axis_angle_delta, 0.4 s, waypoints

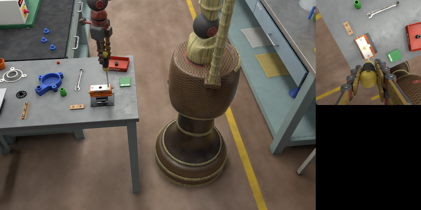R 485 262 1123, 2 1 -100, -19 -98 -2, 31. Base. Camera 140 1290 1974, 6 -67 -74, -99 -11 2

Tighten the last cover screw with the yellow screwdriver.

position: -0.4 -0.4 -0.6; rotation: 0.01 0.00 -1.00 56.6; gripper: 0.0
base: 0.0 0.0 0.0
